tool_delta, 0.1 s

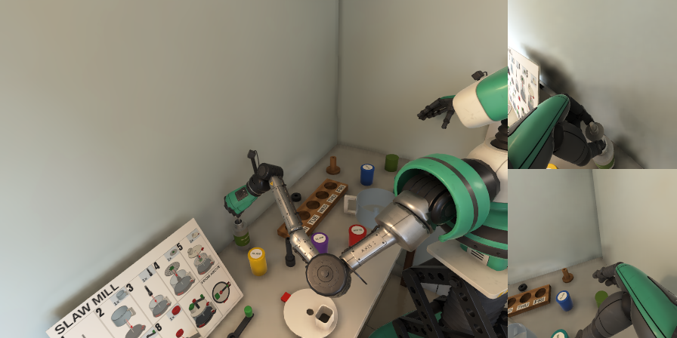R 618 537 1051, -68 71 -19, -28 -1 96, 96, tips 15 -12 123, 21 106 124, 4 106 125, -13 107 122, -28 104 102. L -154 647 783, -17 90 40, 93 2 37, 9, tips 15 -30 124, 15 -62 125, 6 -45 63, -10 -42 56, -22 -42 51. Base. Camera 1692, -8 53 84, 99 14 0

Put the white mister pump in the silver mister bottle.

R500500500t500500500i500500500m500500500r500500500 L491500519500500500491t502484494i502516495m500500500r500500500l500500500
